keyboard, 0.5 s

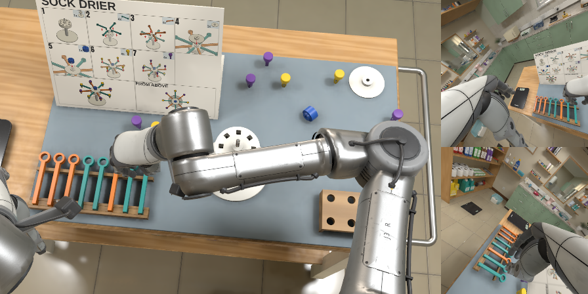R -157 932 299, 1 100 3, -99 1 13, 14, tips 16 35 133, 25 65 135, 6 67 135, -11 68 131. L -282 683 159, 0 100 0, 64 0 -77, 104, tips 9 10 133, 25 -112 135, 6 -113 135, -11 -113 131. Base. Camera 1165, 0 94 35, 100 -1 0

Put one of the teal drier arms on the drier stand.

R> a18 f101 s9 k1 q2 z2 thumb 0 -2 1 index 0 3 1 L> d1
